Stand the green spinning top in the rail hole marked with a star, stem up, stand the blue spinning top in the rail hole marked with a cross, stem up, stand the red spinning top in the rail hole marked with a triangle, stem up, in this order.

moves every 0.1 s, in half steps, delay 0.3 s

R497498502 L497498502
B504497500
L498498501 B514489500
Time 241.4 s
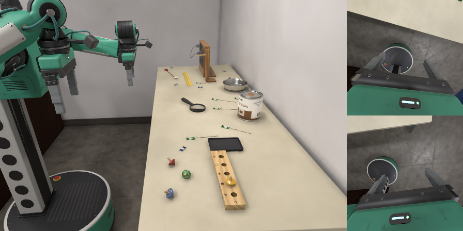C527 R429564394500600500509500400110e358549352 L450588509501600499510499400110e431571593

B527480500
B537473500
B541469500
B540470500
B533475500
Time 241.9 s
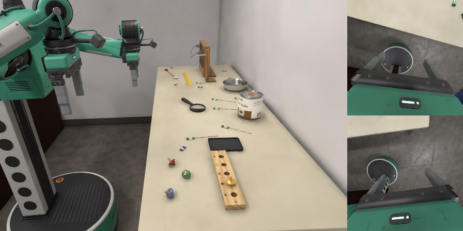C527 R437563389500600499509499400110e364549349 L458587505501600499510499400110e437571589

B521483500
B509493500
hold
hold
hold
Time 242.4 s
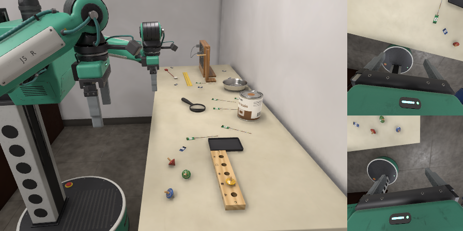C527 R457564378500600500509500400110e384549336 L477588493500600500510500400110e457571577

R505502497
hold
hold
hold
hold
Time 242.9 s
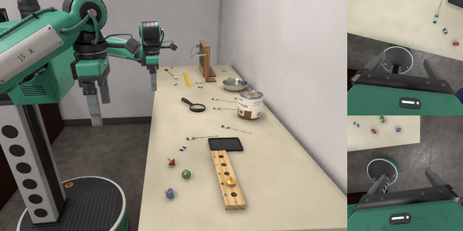C527 R456564378500600500509500400110e384549336 L476588493500600500510500400110e457571577

hold
R516504506502492496460
R537512511506482491460
R550524517511474488460
R556538518513470484460
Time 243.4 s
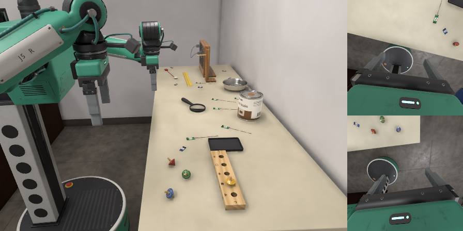C527 R456564378500600500510500401107e384549336 L476588493500600500510500400110e457571577

R557546517513468484460
R556552515513468484500
R554556516514468481500
R552558516514468481500
R549558515512468482500
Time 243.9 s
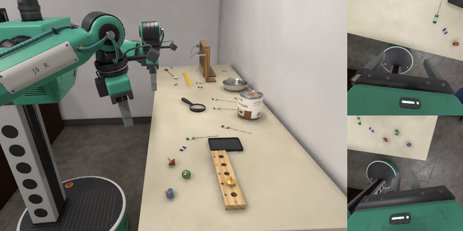C527 R471573382511599512536507407027e386547337 L476588493500600500510500400110e457571577

R547560516512468482500
R547562516515468483500
R547564516515468483500
R544564516512468482500
R543564517512468482500e541468511
